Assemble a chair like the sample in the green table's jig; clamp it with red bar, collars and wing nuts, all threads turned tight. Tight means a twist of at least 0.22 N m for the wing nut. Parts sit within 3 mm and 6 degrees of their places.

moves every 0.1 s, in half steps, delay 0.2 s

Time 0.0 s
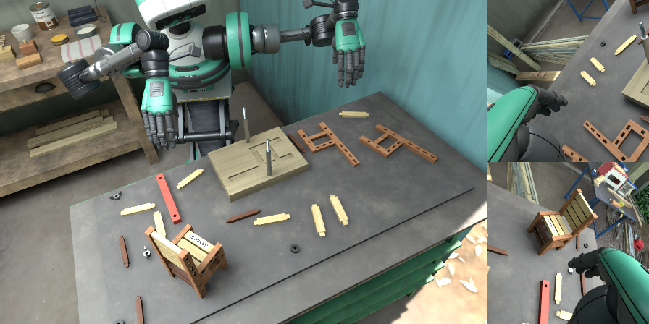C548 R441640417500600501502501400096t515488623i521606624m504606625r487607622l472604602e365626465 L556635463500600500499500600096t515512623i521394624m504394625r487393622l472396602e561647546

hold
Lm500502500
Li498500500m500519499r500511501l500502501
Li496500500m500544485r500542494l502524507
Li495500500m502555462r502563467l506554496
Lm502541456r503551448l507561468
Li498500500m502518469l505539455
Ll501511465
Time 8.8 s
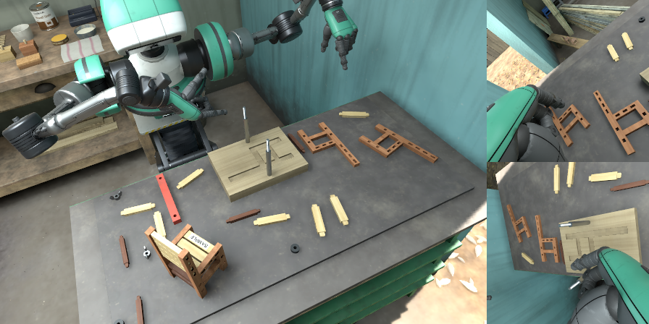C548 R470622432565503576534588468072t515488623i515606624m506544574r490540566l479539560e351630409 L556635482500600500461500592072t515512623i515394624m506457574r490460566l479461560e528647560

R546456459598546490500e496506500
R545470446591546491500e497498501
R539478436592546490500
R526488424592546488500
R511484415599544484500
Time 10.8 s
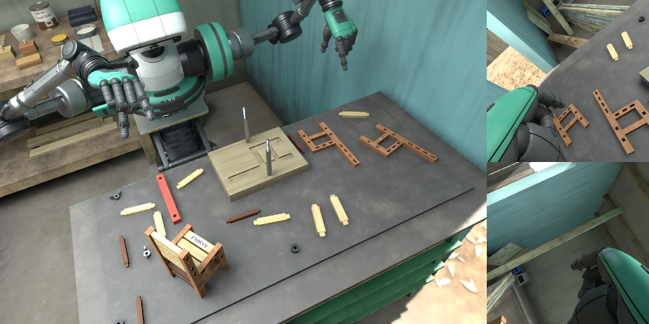C548 R436603378523571433571441462072t515488623i515606624m506544574r490540566l479539560e332623417 L556635482500600500461500592072t515512623i515394624m506457574r490460566l479461560e528647560

R444576533562532503500e491502505
R449566532554532506500
R453552532545528506500
R460544533538524508500
R466534529532522507500
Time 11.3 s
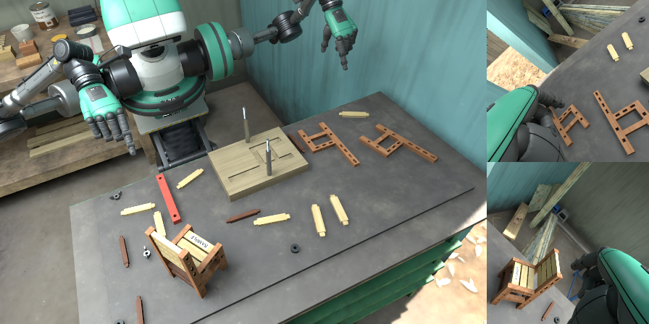C548 R422621387510596472555472422072t515488623i515606624m506544574r490540566l479539560e328623418 L556635482500600500461500592072t515512623i515394624m506457574r490460566l479461560e528647560

R471526522525518507500
R478518516519514506500
R484512513513508506500
hold
hold
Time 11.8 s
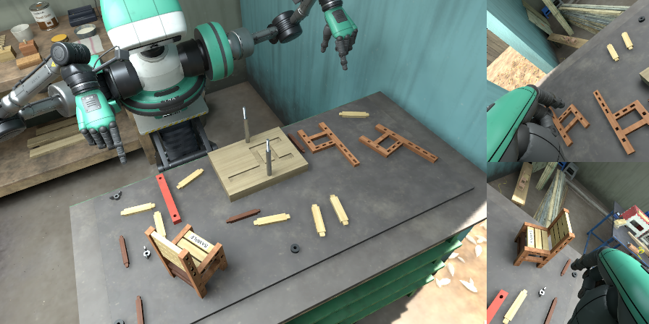C548 R412630395501600498540498408072t515488623i515606624m506544574r490540566l479539560e327624419 L556635482500600500461500592072t515512623i515394624m506457574r490460566l479461560e528647560

R500500500
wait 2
L497498497t500496501i500504501
L498504490t500495501
L494536478i500505501
L492574468t500496501i500505501
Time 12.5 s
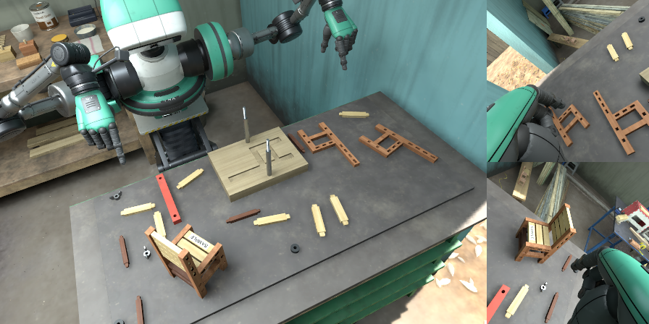C548 R412631395500600500540500408072t515488623i515606624m506544574r490540566l479539560e327624419 L556635482500600500461500592070t515511623i515396624m506457574r490460566l479461560e528647560

L490600463500502500500t500490502i500511502m500500499r500500498l500499498
L488608462t500498500i500501500m500500501r500500499l500500499e482528523
L489610460e485532515
L487608460m500500501r500500501l500500501e488526512
L487604460500502500500e492514509
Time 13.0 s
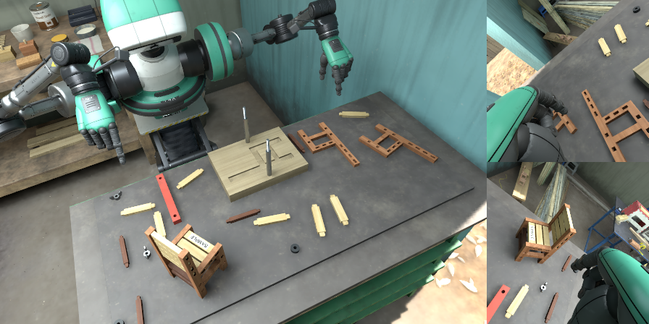C548 R412631395500600500540500408072t515488623i515606624m506544574r490540566l479539560e327624419 L554656473500600500462500592056t515502625i516405626m506457574r490460565l479461559e525651564

L488608462500502500500e495516502
L490604463e498514499
L490594463e502506496
L492574473e503506493
L495548482e502508494
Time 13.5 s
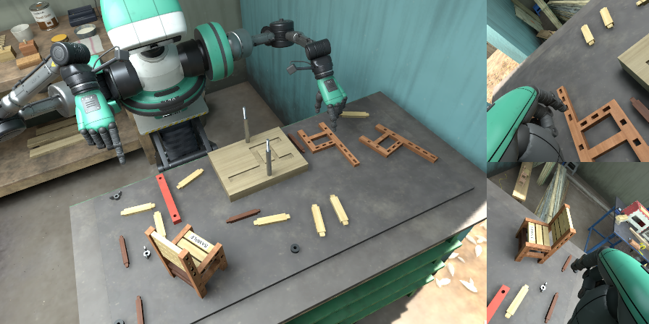C548 R412631395500600500540500408072t515488623i515606624m506544574r490540566l479539560e327624419 L551680463500600500463500593061t515505624i516402625m506457575r490460566l479461560e524656565

L497522492e500510496
R499500502 L498510499500502500500e500504500
hold
hold
L501496498
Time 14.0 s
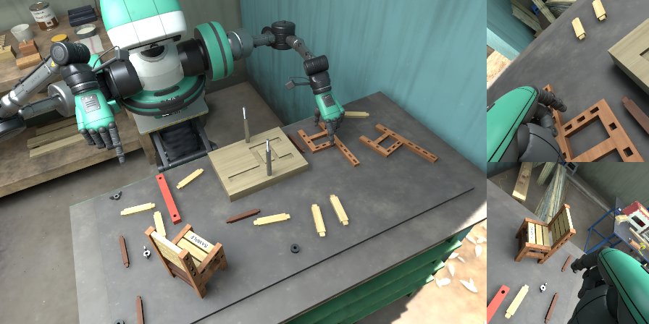C548 R412631395500600500540500408072t515488623i515606624m506544574r490540566l479539560e327624419 L550692459500600500463500593061t515505624i516402625m506457575r490460566l479461560e524657564

hold
hold
R497496497501506498500t500505501i500495501 L502512496
R494496493501514494500t500511502i500490502 L503524493t500496500i500504500
R487520484500528485500t500512501i500488501 L503530493t500494500i500506500
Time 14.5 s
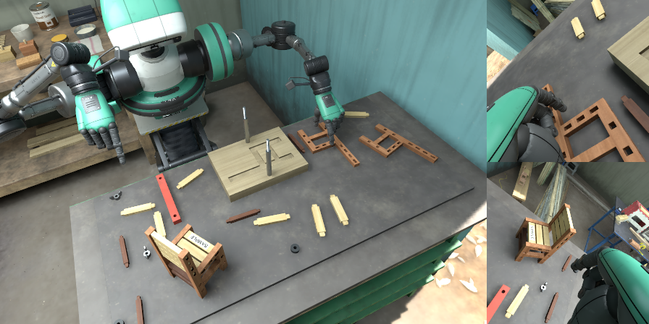C548 R412631395500600500540500408072t515488623i515606624m506544574r490540566l479539560e327624419 L550692459500600500463500593061t515505624i516402625m506457575r490460566l479461560e525657564

R480552476501540478500t500513500i500487500 L501526498
R473578471501552472500t500510500i500489500e454536521 L498516499t499495500i499505500
R472586468501558468500t500511500i500488500e452536525 L497506501t499494500i499506500
R472590468501562468500t500513500i500488500 Lt500494500
R472594468499562467500t500511500i500488500 Lt500495500i500505500
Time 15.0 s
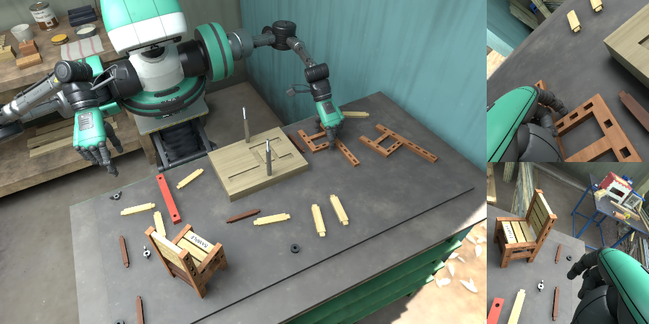C548 R408641390516599498507496400044t515506625i516586625m506544574r490540566l479539560e321629421 L550698458500600500463500593050t515498624i515409625m506457575r490460566l479461560e525657563

R472594468496562468500t500510500i500488500 Lt500495500i500505500
R474594469491562470500t500509500i500495500 Lt500494500i501506500m500500499
R476592470486562472500t500507500i500495500 L500498500t501481499i502519499m500500497r500500497l500500498
R478594471481562474500t500506498i500491498m500500499r500500499l500500499 Lt502468495i503531495
R478594471478564475500t500501500i499498500m500500501l500499500e517528481 Lt502464494i503535494m500500497r500500497l501500497
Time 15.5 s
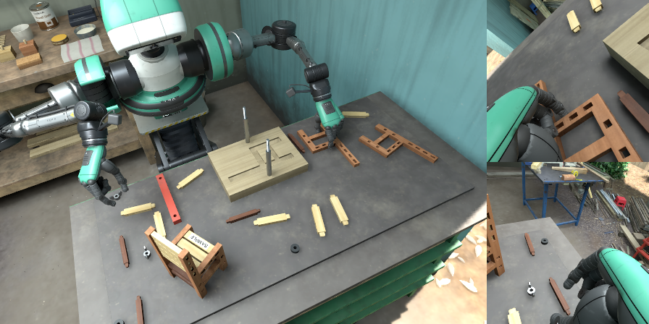C548 R402665381537590478453498412020t515522625i516571626m506543574r490540566l479539560e313639426 L550698458500600500463500593043t515493624i515414625m506457574r490460566l479461560e525656564

R478592471478562475500t500506499i500495499m501500500 Lt502463493i503536493m500500497r500500497
R481584472479558478500t501515497i502488497m500500498r500500497l500500498 Lm500500497r500500497l501499498
R484574476482550481500t500499500i500502500m500501500r500500501l500501500 Lt503463492m500500497r500500497l500500498
R488554482487536486500m500500501r500500501l500500501 Lm500500497r500500497l500500498
R491534490491524492500t499491502m500500502
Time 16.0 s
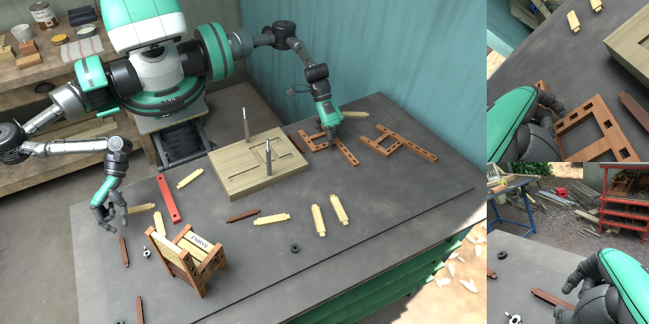C548 R397686373534577446417497444007t515531623i516562624m507543573r490540565l479539559e318647422 L550698458500600500463500593041t514492624i515415625m506456570r490460562l479460556e525656563

R495514496495512496500 Lt503464493i503536492m500500497r500499497l500499498
hold
Lm500500497l500499498
L500496500m500499498r499499499l500499498
L500480500500502500500
